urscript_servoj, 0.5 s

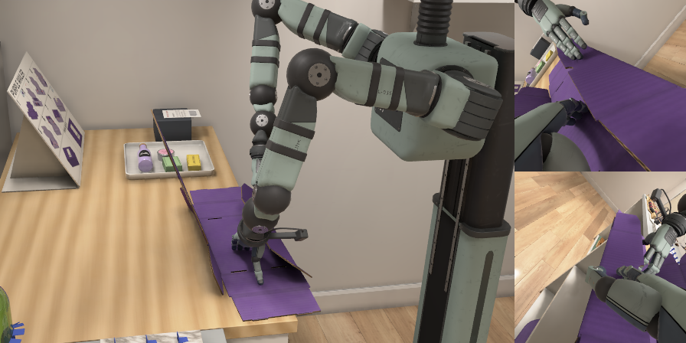R joints 117 32 12 125 -9 4 -100, 350 -142 824, -1 -3 -100, 23 97 -3, 46, tips 50 67 70, 22 120 81, 5 129 85, -5 123 80. L joints 108 -7 -13 96 -51 -5 -78, 433 91 799, 1 0 -100, -3 100 0, 81, tips 13 31 89, 18 -110 90, 3 -112 90, -11 -111 88. Torso joints 742. Base. Camera 701 1271 1530, -21 -90 -39, -98 21 3
servoj([2.0399, 0.5608, 0.2172, 2.1875, -0.1595, 0.0730, -1.7508]) # right
rq_move(111) # right
set_thumb([0.050, 0.067, 0.070]) # right
set_index([0.022, 0.120, 0.081]) # right
set_middle([0.005, 0.129, 0.085]) # right
set_ring([-0.005, 0.123, 0.080]) # right
servoj([1.8764, -0.1149, -0.2218, 1.6772, -0.8915, -0.0851, -1.3587]) # left
rq_move(0) # left
set_thumb([0.013, 0.031, 0.089]) # left
set_index([0.018, -0.110, 0.090]) # left
set_middle([0.003, -0.112, 0.090]) # left
set_ring([-0.011, -0.111, 0.088]) # left
set_torso([0.742])
set_base([0.000, 0.000, 0.0000])

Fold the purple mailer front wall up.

servoj([2.0309, 0.5214, 0.2362, 2.1613, -0.1248, 0.0797, -1.6789]) # right
rq_move(103) # right
set_thumb([0.051, 0.067, 0.071]) # right
set_middle([-0.004, 0.135, 0.077]) # right
set_ring([-0.017, 0.117, 0.086]) # right
servoj([1.8704, -0.1401, -0.2275, 1.6696, -0.8555, -0.0988, -1.3401]) # left
set_index([0.018, -0.110, 0.089]) # left
set_middle([0.008, -0.090, 0.099]) # left
set_torso([0.741])
set_base([0.000, 0.000, 0.0001])
